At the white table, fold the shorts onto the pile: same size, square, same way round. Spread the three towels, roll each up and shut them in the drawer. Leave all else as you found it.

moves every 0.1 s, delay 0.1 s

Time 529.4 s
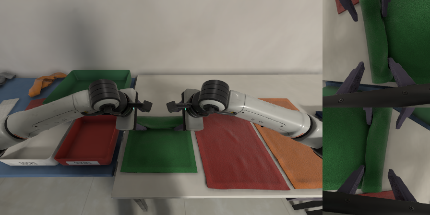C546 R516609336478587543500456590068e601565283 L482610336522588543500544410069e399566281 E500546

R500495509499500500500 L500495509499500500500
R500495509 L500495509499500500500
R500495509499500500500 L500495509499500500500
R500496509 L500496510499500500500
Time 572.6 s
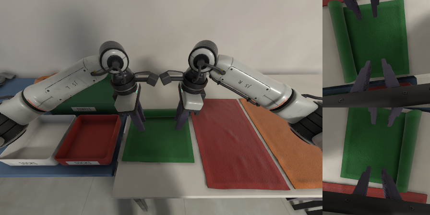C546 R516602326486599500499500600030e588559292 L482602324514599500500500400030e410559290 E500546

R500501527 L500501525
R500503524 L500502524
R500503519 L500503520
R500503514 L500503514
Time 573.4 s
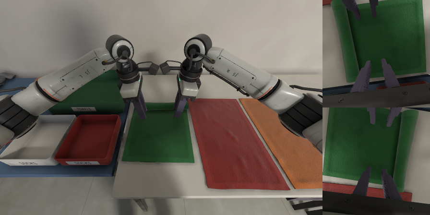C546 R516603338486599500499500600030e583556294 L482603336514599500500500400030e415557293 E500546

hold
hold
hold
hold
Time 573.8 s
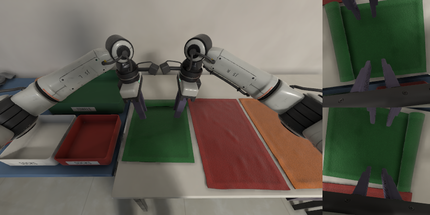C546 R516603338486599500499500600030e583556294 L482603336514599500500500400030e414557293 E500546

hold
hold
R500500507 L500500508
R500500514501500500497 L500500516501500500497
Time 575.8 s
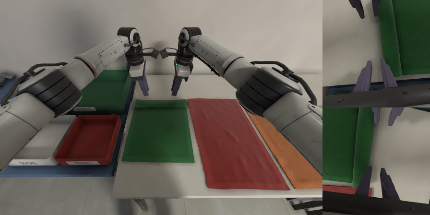C546 R516606376486599510500490599024e554544299 L482606375514599510500510400024e444544299 E500546

hold
R500503502501500500500 L500502503501500501500
R500505505502500500500 L501505505503500501500
R500508506503500500500 L501507506504500500500
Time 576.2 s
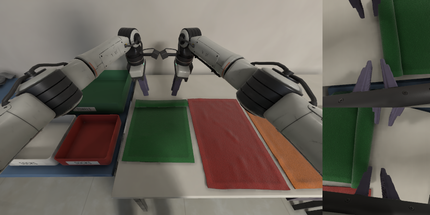C546 R516606376486598511500488599024e554544300 L482606376513599511500511401024e444544299 E500546

R500510506503500500500 L500510506503500500500
R500511504503500500500 L500511505502500500500
R500512502 L501511502502500500500
R501512501 L499512501
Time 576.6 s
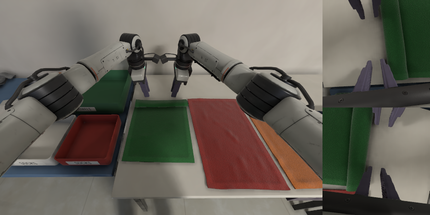C546 R516611378486598515499484599024e555547299 L482611378513598515500515401024e443547299 E500546

R499512501 L500512500
R500510500 L501510500
R500507500 L500507500
R500504500 L500504500
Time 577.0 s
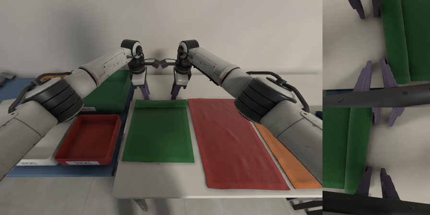C546 R516616379486598516500484599024e555549299 L482616378513598516500516401024e443550299 E500546

hold
hold
hold
R501499497 L500500497
R501499494499500500500 L500500494499500499500
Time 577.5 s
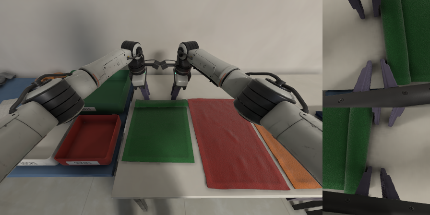C546 R516616378486598516500484599024e556550299 L482616378513598516500516401024e442550299 E500546

R501499492498500500500 L499500491498500499500
R500498490497500501500 L499499490497500499500
R500497489496500501500 L500497489496500500500
R500497489496500500500 L501496490496500500500
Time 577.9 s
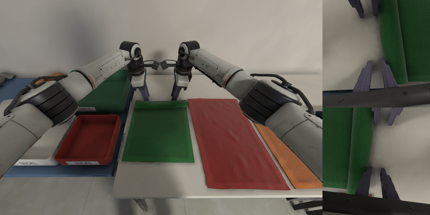C546 R516615375486598513500486599024e559551299 L482616375514598514501514401024e439551299 E500546

R500495490496500500500 L500495490496500500500
R500494490496500500500 L499494490496500500500
R500494490496500500500 L500494490496500500500
R500495490497500500500 L501494490497500500500
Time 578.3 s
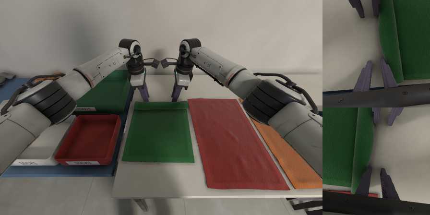C546 R516613370486599507500493600024e561550299 L482613370514599507501507400024e438551299 E500546

R500496490497500500500 L501496490497500500500
R500497489 L500498489
R500498489498500500500 L499499489498500500500
R500499488 L499499488
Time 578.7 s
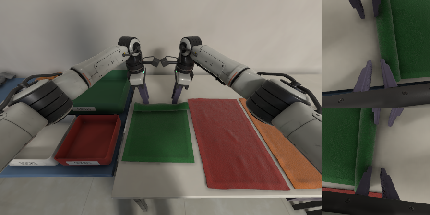C546 R516611366486599504500496600024e564551299 L482612366514599504501504400024e434551298 E500546

R500500489 L500499488499500500500
R500500489499500500500 L500500489499500500500
R500500489498500500500 L501500489498500500500
R500501488 L500501489e494506498
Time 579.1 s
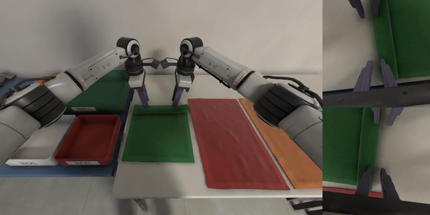C546 R516611362486599502500498600024e568552298 L482612361514599503501503400024e431553298 E500546

R500501488 L500501489e492508497
R500500489499500500500 L500500489499500500500
R500500489 L500500489
R500500489 L500500489
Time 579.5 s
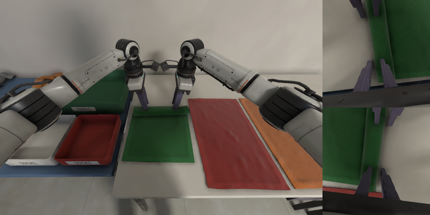C546 R516611357486599501500499600024e572554298 L482612356514599501501501400024e427555297 E500546

R500500489 L500500489
R500500489 L500500489
R500500489 L500500489
R500500489e506507497 L500500489
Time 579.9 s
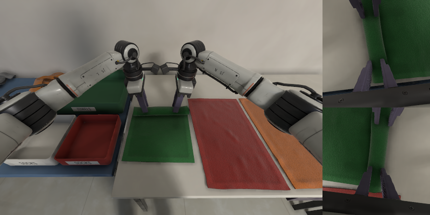C546 R516611352486599501500499600024e576556296 L482612352514599501501501400024e424557296 E500546

R500499489 L500499488
R500500488 L500499488
R500499489 L500499489
R500499489 L500500489
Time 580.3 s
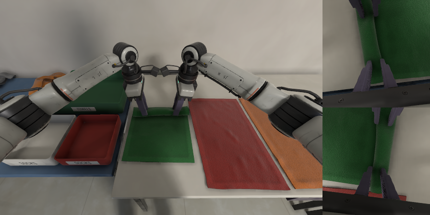C546 R516611347486599501500499600024e579558295 L482611347514599501501501400024e420558294 E500546

R500499489 L500500489
R500500489 L500499489
R500500491 L501499491
R500499494 L500499494
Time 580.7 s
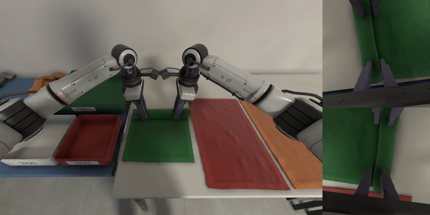C546 R516611342486599501500499600024e582559294 L482611342514599501501501400024e417560293 E500546

R500499497
R500500499 L500500499
hold
hold
L500494501
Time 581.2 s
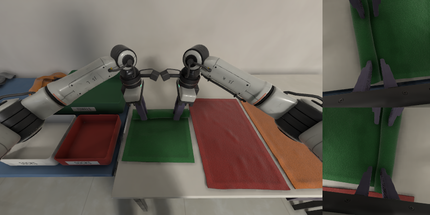C546 R516611340486599501500499600024e583560294 L482611340514599501501500400024e417560293 E500546

L500488504
L500489509500500499500
L500493514
L500496521500501499500
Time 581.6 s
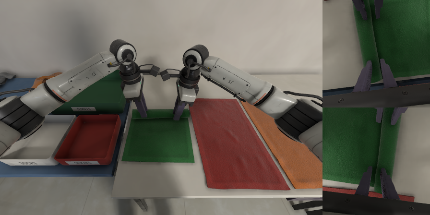C546 R516611340486599500500499600024e583560294 L482607342514599500501500400024e417558294 E500546

L500497525
L500499526500500499500
L500500525
L500506523
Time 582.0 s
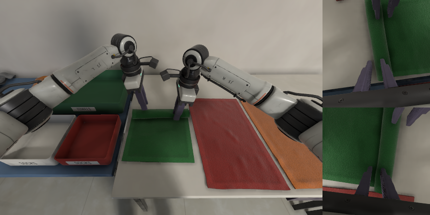C546 R516611340486599501500499600024e583560294 L482606352516599499500499400024e424554296 E500546

L500513519
L500519511
R500499500 L500520503
R500494501 L501518499
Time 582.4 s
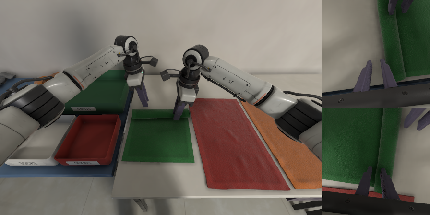C546 R516611340486599501500499600024e583560294 L482611360516599499500499400024e430553298 E500546

R500490503 L500514499500500500500
R500491507 L500508499
R500494511499500501500
R500496517
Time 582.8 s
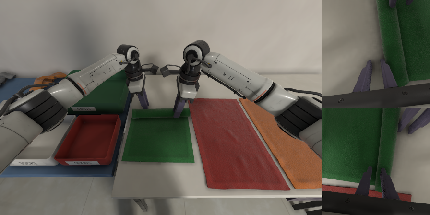C546 R516608342486599500500500600024e582558294 L482617359516599499500499400024e431556297 E500546

R499497522
R499498524
R500499525500499501500
R500500523
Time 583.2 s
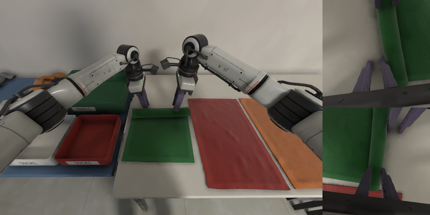C546 R516606352485599499500501600024e574553297 L482617359516599500500499400024e430556297 E500546

R500502521
R500508518
R500514514
R499518507
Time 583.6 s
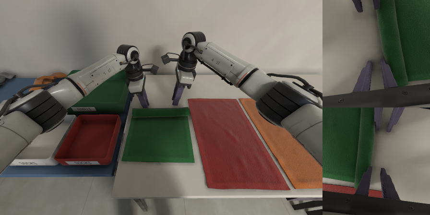C546 R516608360484599498499502600024e568551299 L482617359516599500500500400024e430556297 E500546

R500519502
R500517499
R500513498
R500507499
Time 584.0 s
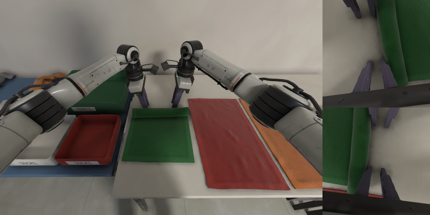C546 R516615361484599499499501600024e566554298 L482617359516599500500500400024e430556297 E500546

hold
hold
hold
R500499497 L500500499
R500498494501501500500 L499499498
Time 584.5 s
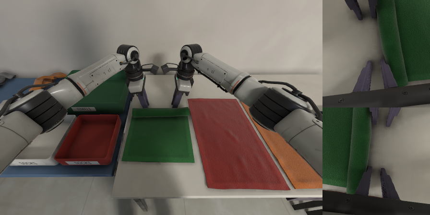C546 R516617361484599499499501600024e566555298 L482617359516599499500499400024e430556297 E500546

R500497492 L499497495
R500496491 L500495492501499500500
R500494490 L500494491
R500492490 L499493491
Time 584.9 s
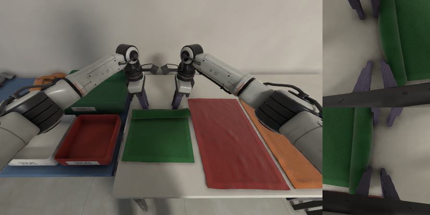C546 R516616358484599500500500600024e571556297 L482616357516599500501500400024e428557296 E500546

R501492491 L500492491
R500493491 L500492490
R499493490 L500493490
R500493490 L500494490
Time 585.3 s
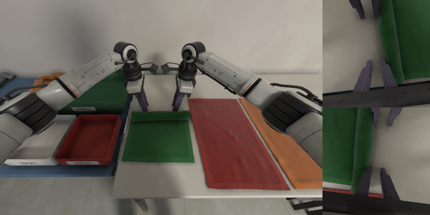C546 R516612354484599500500500600024e575556297 L482612353516599501501501400024e424557296 E500546

R500495490 L500495489
R500497489 L500496489
R500498488 L500498489
R500498488 L501498489
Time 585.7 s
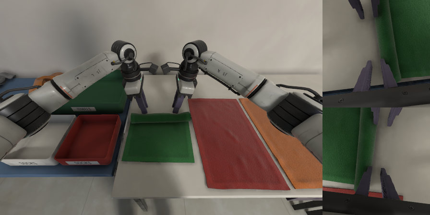C546 R516610349484599500500500600024e578557296 L482610349516599501501501400024e420557295 E500546

R500499488 L500499488
R500500489 L500500488
R500500489 L500500488
R500500488 L500500488
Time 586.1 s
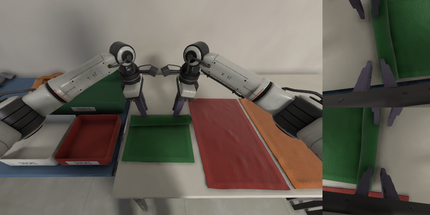C546 R516610344484599500500500600024e581558295 L482610344516599501501501400024e417559293 E500546

R500500488 L500501489
R500501488 L500501489
R500500488 L500500488
R500500488 L500500488
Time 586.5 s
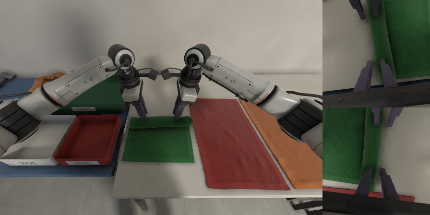C546 R516610339484599500500500600024e584560293 L482610339516599501501501400024e415560292 E500546

R500500488 L500500488
R500500488 L500500488
R500499489 L500499488
R500499489 L500499488
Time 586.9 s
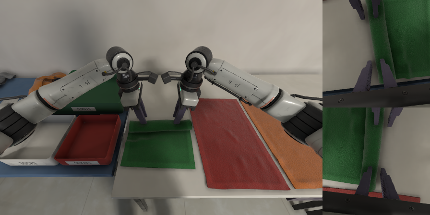C546 R516610334484599500500500600024e587561292 L482610333516599501501501400024e412561291 E500546

R500499488 L500499488
R500499488 L500499488
R500499488 L500499489
R500500489 L500500489
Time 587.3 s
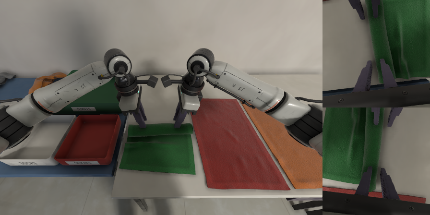C546 R516609328484599500500500600024e589562291 L482609328516599501501501400024e409562289 E500546

R500500491 L500500491
R500500493 L500500493
R500500496
L500500499
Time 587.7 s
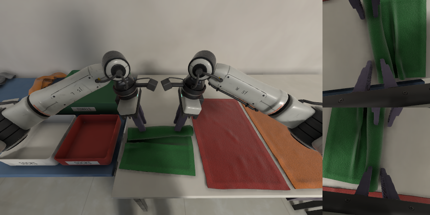C546 R516609325484599500500500600024e590562290 L482609324516599501501501400024e408562288 E500546

hold
hold
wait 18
R500501501 L500500502
L500501505
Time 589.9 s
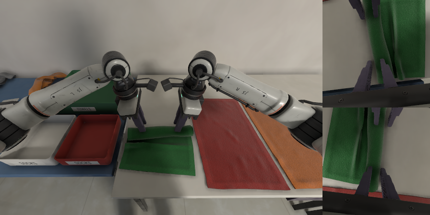C546 R516609325484599500500500600024e590562290 L482609324516599501501500400024e408562288 E500546

R500501502 L500501508
R500501503 L500501509
R500501503 L500500509
R500500503 L500500509
